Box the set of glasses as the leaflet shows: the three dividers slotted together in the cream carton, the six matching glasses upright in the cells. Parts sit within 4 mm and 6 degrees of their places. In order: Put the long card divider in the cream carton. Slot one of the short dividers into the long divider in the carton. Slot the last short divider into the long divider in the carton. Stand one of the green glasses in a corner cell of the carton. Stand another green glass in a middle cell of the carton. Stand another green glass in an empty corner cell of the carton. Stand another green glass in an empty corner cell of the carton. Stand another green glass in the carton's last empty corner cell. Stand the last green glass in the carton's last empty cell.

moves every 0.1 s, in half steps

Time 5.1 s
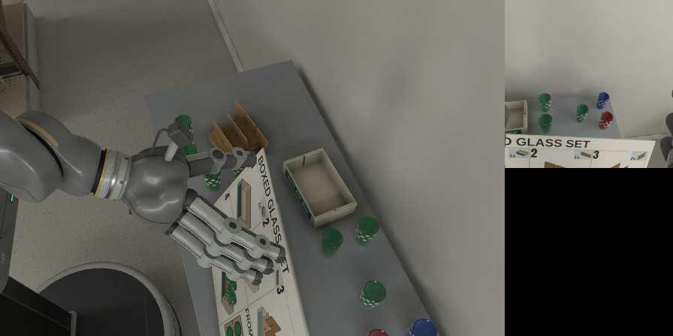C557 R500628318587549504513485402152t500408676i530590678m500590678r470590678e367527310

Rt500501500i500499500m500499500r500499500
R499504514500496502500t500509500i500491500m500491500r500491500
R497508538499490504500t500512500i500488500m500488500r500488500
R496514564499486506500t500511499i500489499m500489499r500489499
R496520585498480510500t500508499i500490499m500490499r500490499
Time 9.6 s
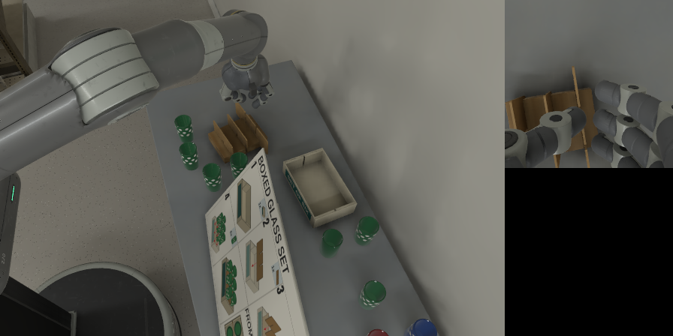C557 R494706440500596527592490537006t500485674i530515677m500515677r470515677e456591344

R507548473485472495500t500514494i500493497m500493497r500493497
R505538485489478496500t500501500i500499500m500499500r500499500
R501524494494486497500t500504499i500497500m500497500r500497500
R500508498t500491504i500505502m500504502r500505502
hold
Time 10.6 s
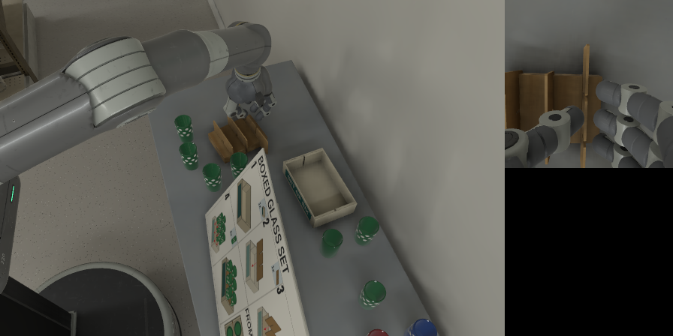C557 R495715437499598519586491551008t500483675i530515677m500515678r470515677e456597347

R498530500
R500526500
R500524498
R500522498e506520499
R500516500
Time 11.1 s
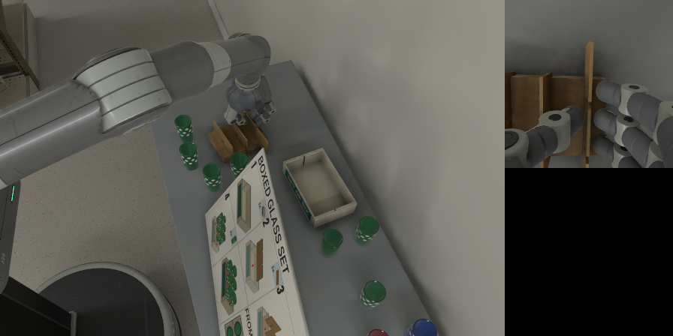C557 R495722437498598519586491551008t500483676i530515677m500515678r470515677e458602348

hold
hold
Rt500504500i500496500m500496500r500496500
hold
Rt500504500m500495500
Rt500504500i500496500m500495500r500496500
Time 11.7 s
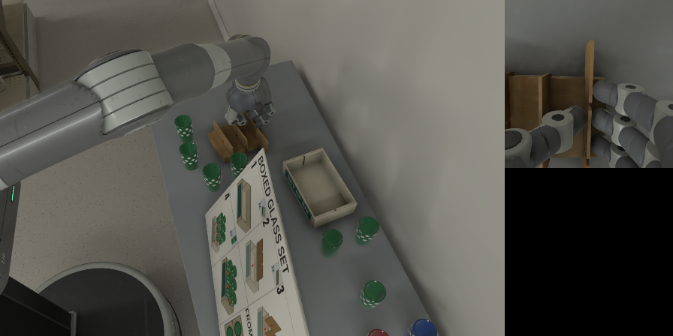C557 R495723437499598519586491551002t500486676i530512678m500512678r470512678e458603348

Rt500504500i500496500m500495500r500496500
Rt500499500m500500499
Rt500501499i500501500m500499499r500501500
Rt500512494i500496498m500493497r500495498
Rt500523488i500491495m500488495r500490495
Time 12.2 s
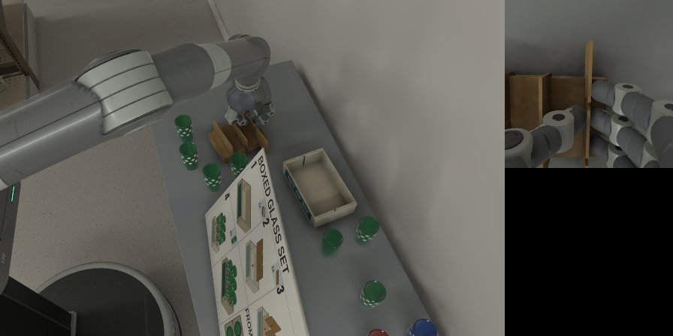C557 R495723437499598519586491551000t500487676i530510678m500510678r470510678e458603348

Rt500528485i500486494m500484494r500486494
hold
Rm500485493
Rr500487494
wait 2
R500482500
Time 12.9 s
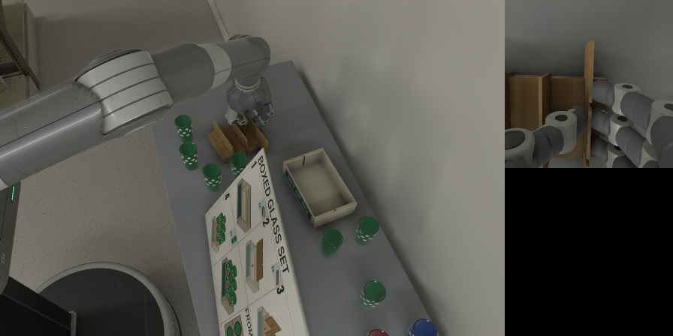C557 R495723437499598519586491551000t500489675i530509677m500509678r470509677e458603348

R500460500
R500440500
R503428496
R513420484500502498500
R529422467503502494500
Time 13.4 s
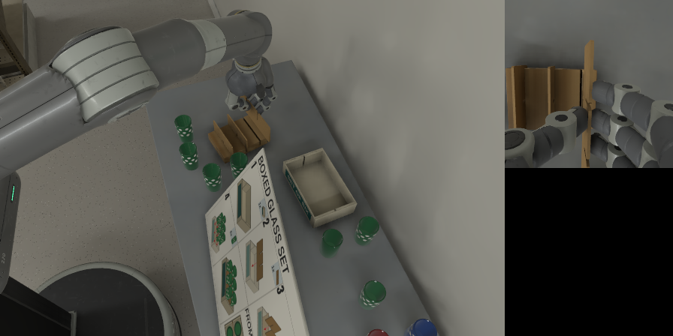C557 R497704435501598520586489550000t500489675i530509677m500509678r470509677e456592345

R547446444505504493500
R565476427505506493500e510480435
R572494420506506491500e514492434
R572500420506506491500e512494437
R570500419504506491500e509498443
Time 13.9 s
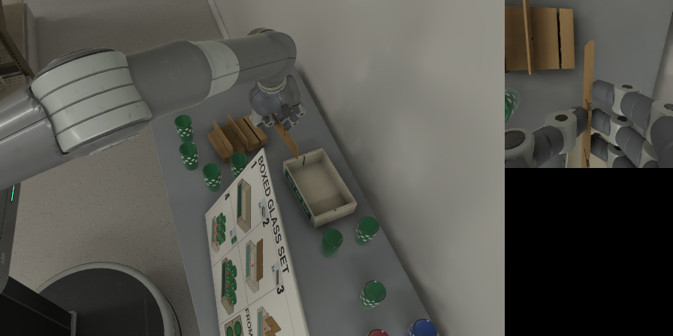C557 R515699414510596525587479544000t500489675i530509677m500509678r470509677e458585328

R570502419504506491500
R570502419506506489500
R570502421506506489500
R567512423504508489500
R560528432504508491500
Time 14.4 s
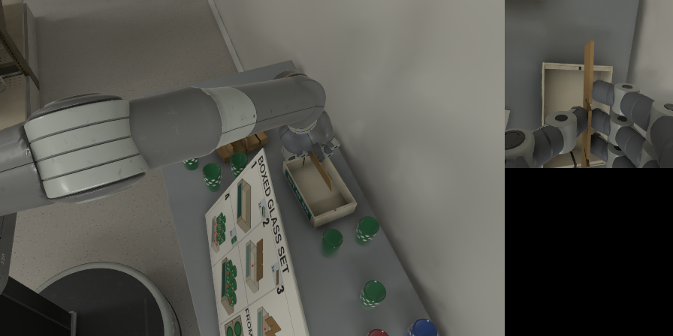C557 R534701392521593528587469537000t500489675i530509677m500509678r470509677e459586313

R536542460503504493500
R513548486503502493500
R500532500
hold
hold
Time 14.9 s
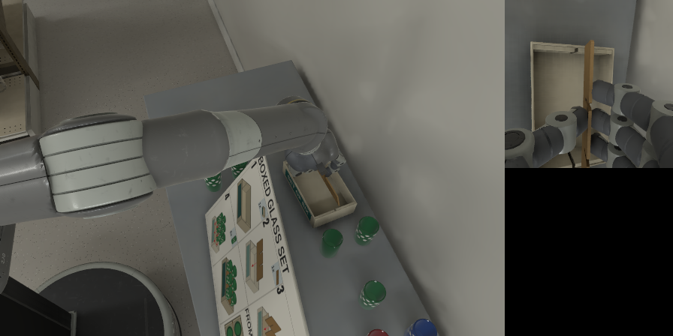C557 R538709389525592530587465536000t500489675i530509677m500509678r470509677e461591311

hold
hold
R496512499e503508496
R493522495500502502500e505512497
R495520495e504510501
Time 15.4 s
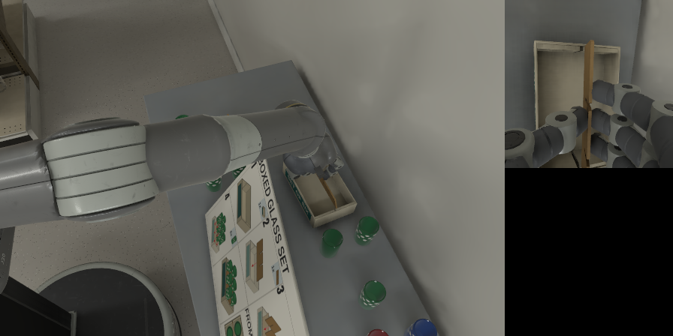C557 R537712388525592530587466535000t500489675i530509677m500509678r470509677e462592310

R498514500e504508503
R500510500t500525487i500486494r500486494e504508503
R500506500e502504502
R498504500e500502500
hold
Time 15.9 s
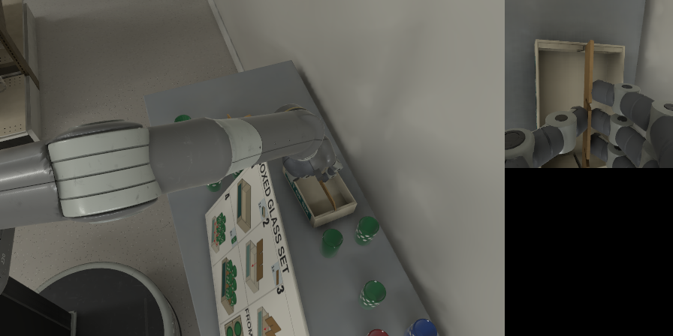C557 R537714388525592530587466535000t500489675i530509677m500509678r470509677e462593311

R498504500
R498504500498500502500
R504500501496500509500
R509498504493500517500
R513502505490500519500
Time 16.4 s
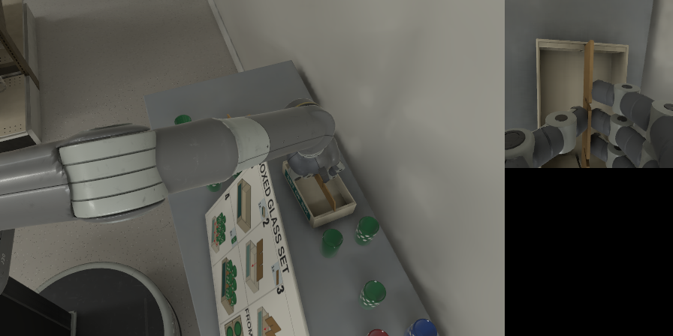C557 R538714389517595526590475536000t500489675i530509677m500509678r470509677e463597313

R513502507492500519500
R511502506492500519500
R509504504493500517500
R506504503496500511500
hold
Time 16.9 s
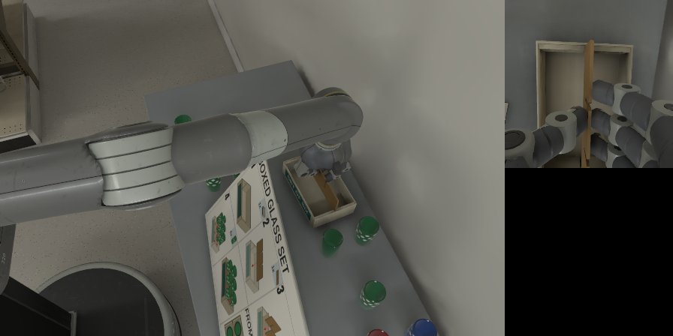C557 R540715390503598520592490537000t500489675i530509677m500509678r470509677e465607322

hold
hold
R502514500
R502528500
R500534500
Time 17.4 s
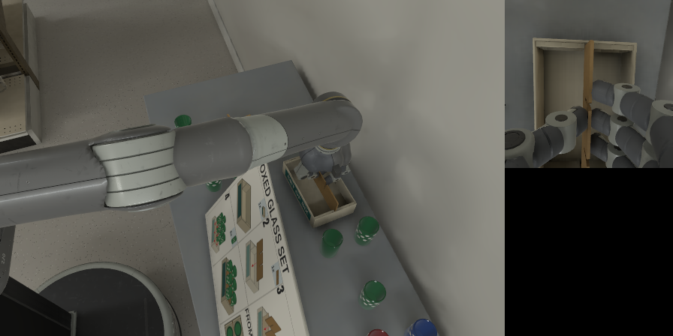C557 R540718390503598520592490537000t500489675i530509677m500509678r470509677e465610322

R498532502
R500524502
R500518500
hold
hold
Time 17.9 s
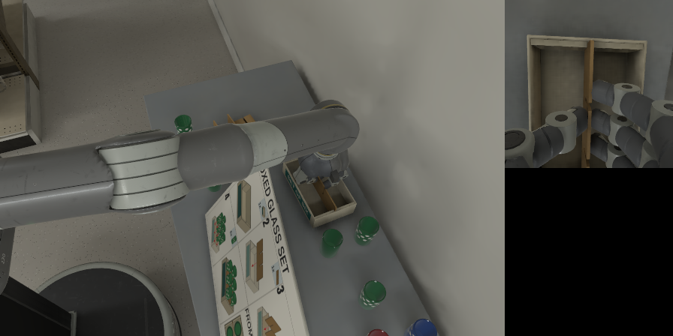C557 R540724390503598520592490537000t500489675i530509677m500509678r470509677e466613323

hold
Rt500519491i500489495m500489496r500489495
Rt500507497i500496498m500496498r500496498
R500502500t500499500i500501500m500501500r500501500
Rt500498500i500502500m500502500r500502500
Rt500497500i500503500m500503500r500503500
Rt500497500
Ri500502500r500502500
Ri500502500m500502500r500502500
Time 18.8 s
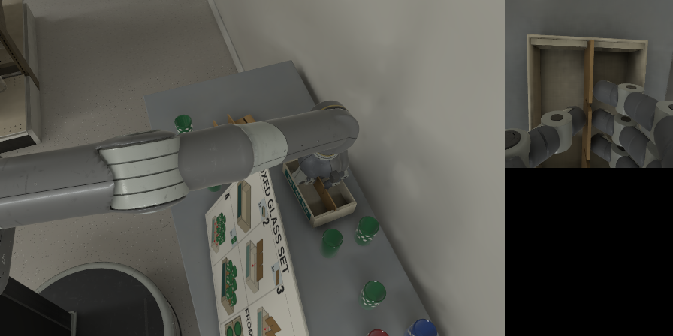C557 R540724390503598520592490537004t500485675i530513678m500513678r470513677e466614323

R500494500t500499500m500502500
R500476500t500499500i500502500m500502500r500502500
R498456502t500499500
R486440510496498499500t500499500m500501500
R467440522494494499500e488444500
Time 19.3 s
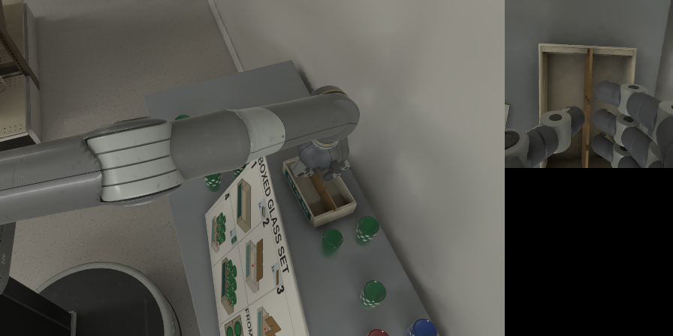C557 R539716391503598519592490538007t500484675i530515678m500515678r470515678e465606323

R446460539494494497500
R428484550492494499500
R420496556492494499500
R420500558492494499500
R421500554494494499500
